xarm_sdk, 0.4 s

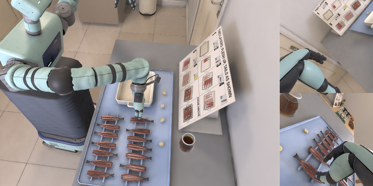R 633 -223 70, 0 0 -100, 8 -100 0, 17, tips 13 19 104, 13 60 105, 6 36 62. L 435 323 224, 0 0 -100, -100 0 0, 81, tips 13 10 103, 18 -89 104, 3 -90 105. Base. Camera 725 -654 827, -12 58 -81, 98 20 0
right.set_servo_cartesian([633.0, -223.1, 70.1, -179.9, 0.1, 4.5])
right.set_gripper_position(177)
right.move_thumb(12.9, 18.8, 104.4)
right.move_index(13.1, 60.0, 105.2)
right.move_middle(5.5, 36.3, 62.5)
left.set_servo_cartesian([435.2, 323.4, 223.5, 179.9, -0.1, -90.1])
left.set_gripper_position(850)
left.move_thumb(12.8, 10.3, 103.3)
left.move_index(17.8, -89.1, 104.2)
left.move_middle(3.4, -89.6, 105.2)
base.move(0.0, 0.0, 0.0)

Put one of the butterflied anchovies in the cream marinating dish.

right.set_servo_cartesian([633.9, -223.5, 50.8, -179.9, -0.1, 4.6])
right.set_gripper_position(183)
right.move_thumb(12.9, 19.0, 104.7)
right.move_index(13.1, 60.4, 105.2)
right.move_middle(5.5, 36.2, 62.8)
left.set_servo_cartesian([435.4, 323.6, 223.4, 179.9, 0.0, -90.0])
base.move(0.0, 0.2, 0.0)
